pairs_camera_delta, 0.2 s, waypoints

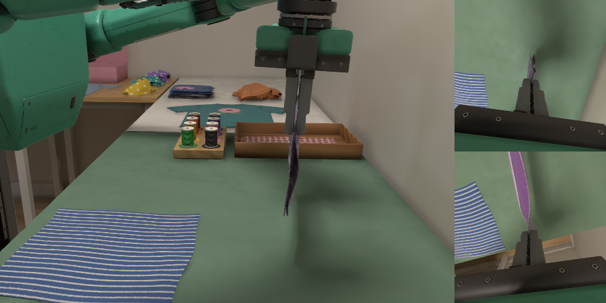R 88 -35 550, -5 95 31, 98 10 -15, 3. L 122 -93 738, -5 95 32, 99 9 -13, 2. Base. Camera 321, 1 -96 -29

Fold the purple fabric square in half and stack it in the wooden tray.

R: position x=-4 y=-10 z=+31 rotation rx=+0.0 ry=+2.6 rz=+1.9 grip=+1 | L: position x=+6 y=-10 z=+29 rotation rx=+0.5 ry=+3.0 rz=+2.0 grip=-2 | base forward=+0 left=+0 turn_left=+0.0
